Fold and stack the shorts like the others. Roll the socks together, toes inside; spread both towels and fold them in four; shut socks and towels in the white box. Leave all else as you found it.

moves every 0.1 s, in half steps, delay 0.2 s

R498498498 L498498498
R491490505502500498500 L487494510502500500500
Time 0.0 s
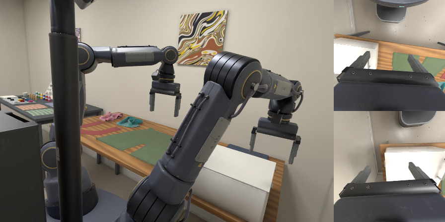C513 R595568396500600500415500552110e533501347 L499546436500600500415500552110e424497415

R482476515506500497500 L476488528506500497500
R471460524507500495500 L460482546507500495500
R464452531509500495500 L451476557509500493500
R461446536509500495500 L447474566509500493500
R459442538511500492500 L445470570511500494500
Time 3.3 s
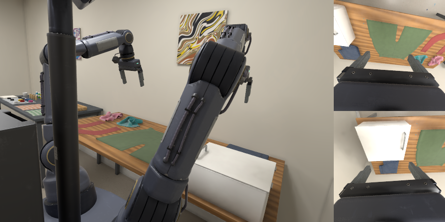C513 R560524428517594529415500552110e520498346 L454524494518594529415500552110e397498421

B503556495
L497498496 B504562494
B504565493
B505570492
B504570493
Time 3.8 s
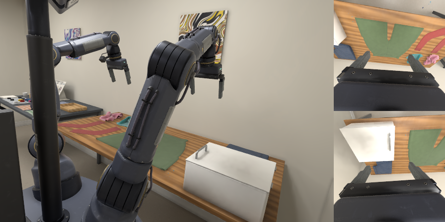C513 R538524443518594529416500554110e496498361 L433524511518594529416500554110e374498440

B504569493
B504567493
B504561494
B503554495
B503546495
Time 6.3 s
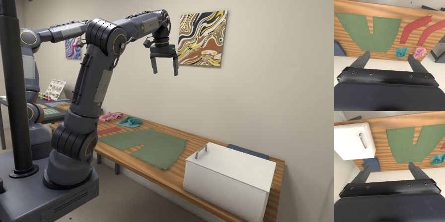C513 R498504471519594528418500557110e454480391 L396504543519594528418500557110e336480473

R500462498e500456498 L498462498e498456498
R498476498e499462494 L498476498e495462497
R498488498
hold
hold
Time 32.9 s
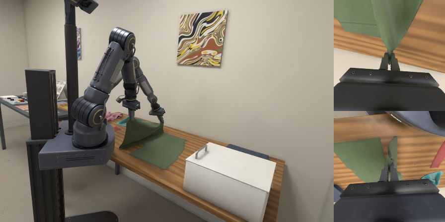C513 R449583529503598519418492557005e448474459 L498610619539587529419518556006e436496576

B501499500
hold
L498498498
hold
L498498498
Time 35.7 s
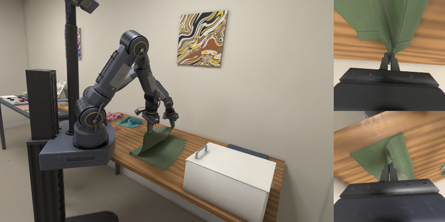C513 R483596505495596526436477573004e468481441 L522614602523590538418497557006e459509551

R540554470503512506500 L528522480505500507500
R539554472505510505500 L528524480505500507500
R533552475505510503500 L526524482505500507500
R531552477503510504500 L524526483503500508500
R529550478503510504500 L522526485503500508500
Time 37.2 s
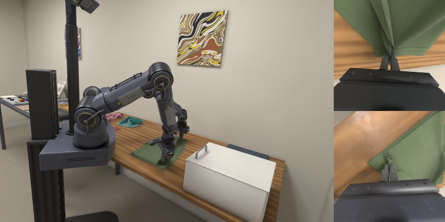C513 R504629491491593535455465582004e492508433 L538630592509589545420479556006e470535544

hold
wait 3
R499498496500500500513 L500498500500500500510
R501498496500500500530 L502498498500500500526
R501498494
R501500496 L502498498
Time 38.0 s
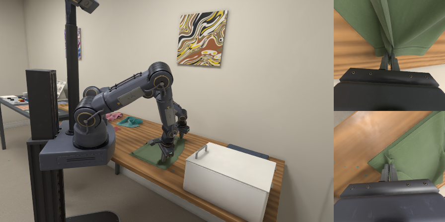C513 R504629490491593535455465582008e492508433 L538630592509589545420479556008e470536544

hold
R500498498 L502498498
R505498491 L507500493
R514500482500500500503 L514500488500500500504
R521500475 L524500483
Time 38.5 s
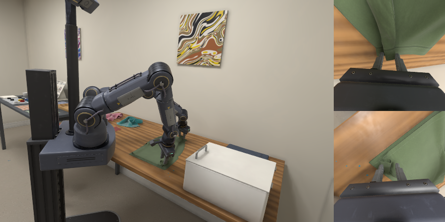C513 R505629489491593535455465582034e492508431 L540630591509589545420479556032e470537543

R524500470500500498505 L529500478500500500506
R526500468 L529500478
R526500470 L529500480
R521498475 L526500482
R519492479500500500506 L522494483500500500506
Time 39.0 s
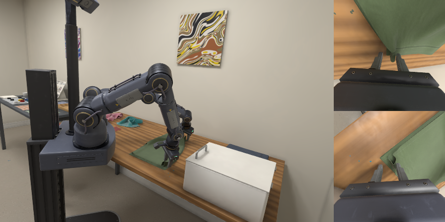C513 R511630482492593534455466582039e492510425 L547630586509589545420479556038e472547543

R513460490 L514464484
R506424503500500500505 L510432482500500500505
R502400512 L508410483
R502404512 L506416485
R501442508 L503448492
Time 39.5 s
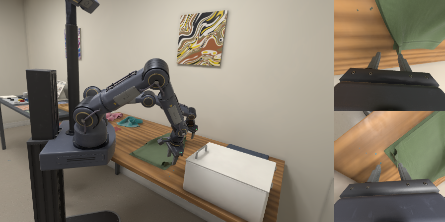C513 R515617480492593535455465582050e486502422 L552619581508589545420479556049e472547542

R501478504 L497480496
hold
hold
hold
hold
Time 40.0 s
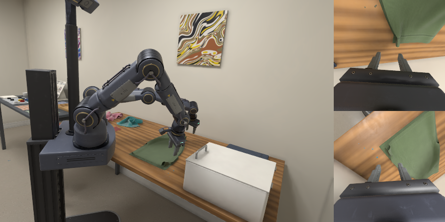C513 R516609481491593535455465582050e483498421 L553613580508589545420479556049e472544542

hold
L494498503
hold
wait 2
R499496504500494498500 L490496497500496498500
R499494508502488498500 L483494496500492498500
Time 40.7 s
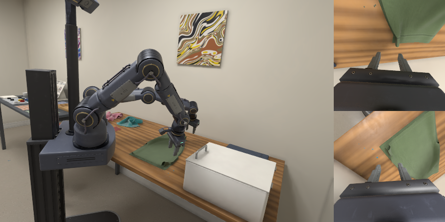C513 R516609481491593535455465582050e483498421 L553613580508589545420479556049e472544542

R500492512502486498500 L477490495500488498500
R502492514501484496503 L477492493500486498500
R500492516501482496500 L475490493499486496500
R500494516503480495500 L473490494499486496503
R500492516503480495500 L471488494500484498500
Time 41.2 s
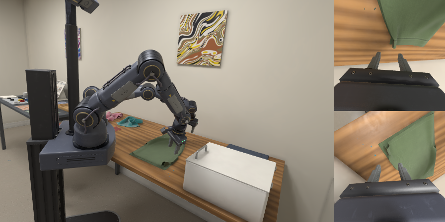C513 R516608484489593534444466575050e484499422 L548611579506589546414481548049e471536539

R501490518503480495500 L471490492500482498500
R501490520503478494500 L469490492500480498500
R501490520503476494500 L469488492499480496500
R501490520503474495500 L468488490497480496500
R501490520503474495503 L468488490497480496500
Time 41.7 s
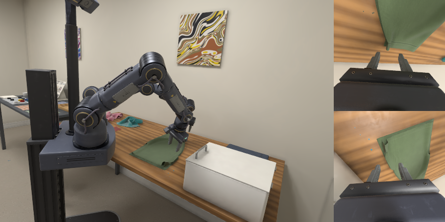C513 R517606488487593535429467562053e486500423 L541609577500589546407483533052e469528535

R503488522505474493500 L466488491500478498500
R501488522505472493500 L464486491500478498503
R503488522505472493500 L464486489499478496500
R501488522503472494500 L464486491499476496504
R503488524503472494500e515520506 L462486489499476496500
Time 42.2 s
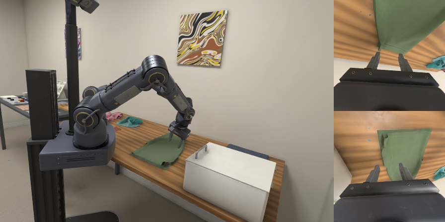C513 R518603494483592535414469541056e488503424 L533606574495589545402486515052e466520532

R501490524505472493500e515520506 L462488489499476496500
R503490524505470493500e513518508 L462486489499476496500
R501488524505470493504 L462486489498476498500
R501488524503470494500 L462486489497476496500
R503486524505470493500 L462486489499476496503
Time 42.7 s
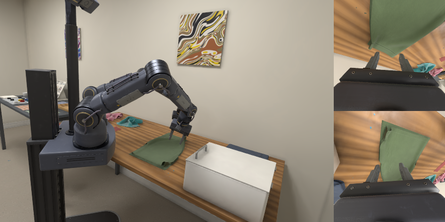C513 R519601500479592533405473516056e491507426 L524603571488590542401490494056e463514529

R501488524505470493500 L462486489499476496500
R501488524505470493506 L462486487499476496504
R503488524505470493500 L460486487499474496500
R503488524505470493500 L462486487499474496500
R503488524503470494500 L462486489498476498500
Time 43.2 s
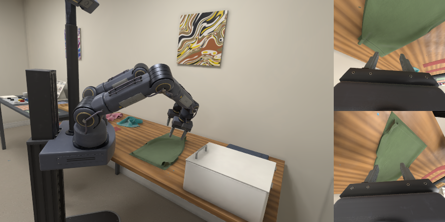C513 R520598506476592531403478488062e494510429 L515599568483591538404494472060e459507526

R501488524503470494500 L464486489498476498500
R501488522505470493500 L464486489499476496500
R503488522505472493503 L464486489499476496503
R503490522505472493500 L464488487499478496500
R503490522503472494500 L466488489499478496504
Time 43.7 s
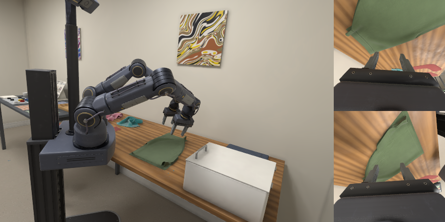C513 R522595511473592528409485462062e496514435 L506596565478592533412496452060e455501524

R501490520503474494500 L468488490499478496500
R501488520503474494500 L468488490498478498505
R502490518503476494500 L468488490498480498500
R503490520505476493500 L470488490500482498500
R501492518503478495503 L472488490499482496500
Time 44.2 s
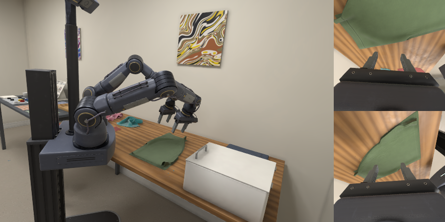C513 R523593517472593524420491441065e497516440 L498593562474593527423498436065e451496523

R502490516503478495500 L472490490500482498500
R502492516503480495500 L473492492500482498500
R502492514503480495500 L475492491500484498503
R500492514503482495500 L477490493499486496500
R500492514503484495500 L479490493500486498500
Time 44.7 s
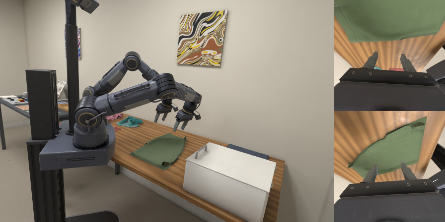C513 R524591521471593521433496426068e498518445 L491591560472593523435499424065e447492521

R500494512501484496500 L479492493500488498500
R501494510501486496500 L483494494500490498500
L490496497500494498500
L496498499500496500500
R498500500500500500500
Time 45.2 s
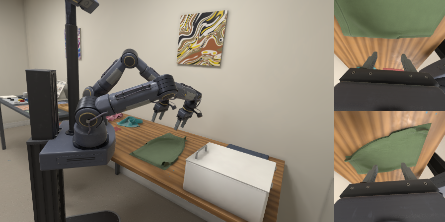C513 R525590524472594520442500418068e498519448 L487590559472594520442500418068e444490521

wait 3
R498498498
hold
L500498498
R498498498
hold
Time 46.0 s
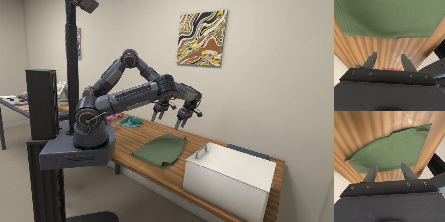C513 R525590524472594520442500418068e498519448 L487590558472594520443500418068e444490521

hold
R498498500
R498502500 L498502500
R496518503 L494520501
R494538503 L492540499
R494558503 L489558495
R495570505500500500503 L487568494
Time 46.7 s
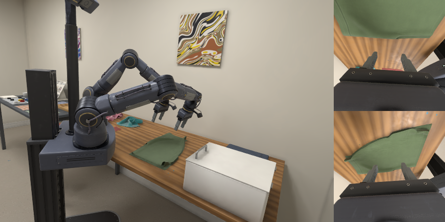C513 R525592524472594520442500418068e499521449 L487592558472594520443500418068e446492520

R493578505e513546508 L485578494
R493580505e513550508 L485580496
R493582505 L485582496
R493582505 L485582494
R493578505 L485580496
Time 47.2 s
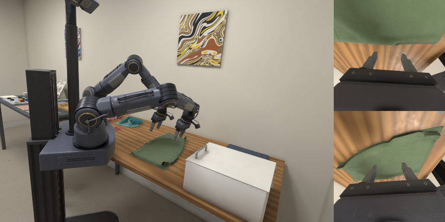C513 R524612525472594519443500418071e502532451 L484612557472594520443500418068e454501519

R493572505 L487572496
R495562505 L489562495
R494550503 L491550495
R496528503 L494528499
hold
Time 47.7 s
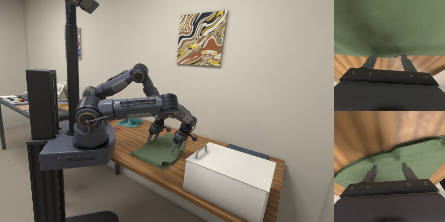C513 R523631526472594519442500418071e503542454 L481631556472594520443500418068e461512519

L498498500
hold
R498500500 L498500498
R498508500 L498508500
R498514498 L498514500
R498510498 L498512500
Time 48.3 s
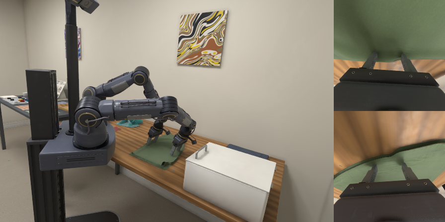C513 R522633527472594520442500418071e503544455 L481633556472594520443500418068e461513519

hold
hold
R498504500 L498502500
R498506500 L498506500
hold
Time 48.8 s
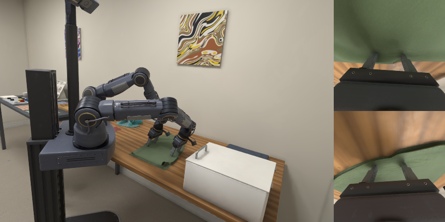C513 R522635527472594520442500418071e503545455 L481635556472594520443500418069e462515519

hold
R498506498500500500494 L498504500500500500495
hold
hold
hold
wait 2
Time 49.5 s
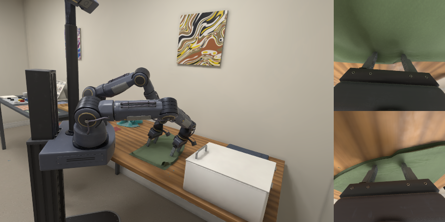C513 R522635527472594520442500418065e503545455 L481635556472594520443500418064e462515519

R498506500500500500494 L498504500500500500494
hold
R498504498500500500497
hold
R498506498498500498494 L498504500500500500494
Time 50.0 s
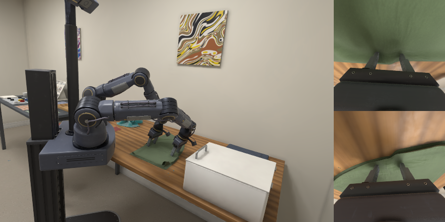C513 R522635527472594520443500418058e503545455 L481635556472594520443500418059e462515519

hold
R498504500500500500500 L498504500500500498497
hold
R498504500500500500494 L498504500500500500494
hold
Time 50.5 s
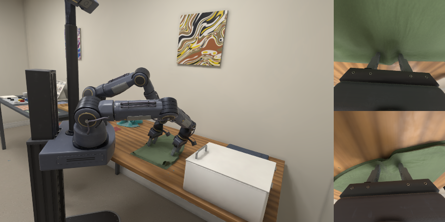C513 R522635527472594520443500418052e503545455 L481635556472594520443500418052e462515519

R498504498500500500494 L498504500500500500494
hold
hold
R498504498500500498494 L498504500500500500494
hold
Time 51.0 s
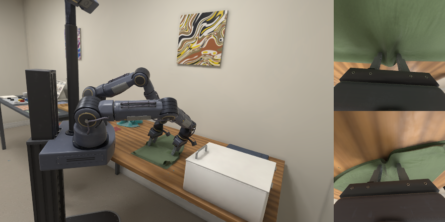C513 R522635527472594520443500418042e503545455 L481635556472594520443500418041e462515519

L496504501500500500497
R498504500
R498504500498500500494 L498504500500500500494
hold
R498504498500500500497
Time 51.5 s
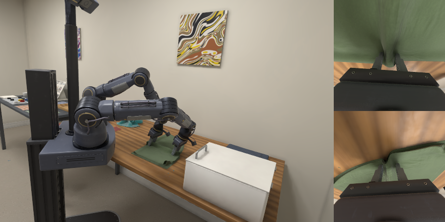C513 R522635527472594520443500418031e503545455 L481635556472594520443500418029e462515519

hold
hold
hold
R498504500500500500494 L498504502500500498494
hold
hold
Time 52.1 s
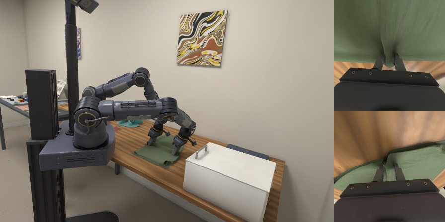C513 R522635527472594520443500418024e503545455 L481635556472594520443500418029e462515519

hold
hold
L496504501
R498504498500500500494 L496504501500500500494
hold
L496504501500500500497
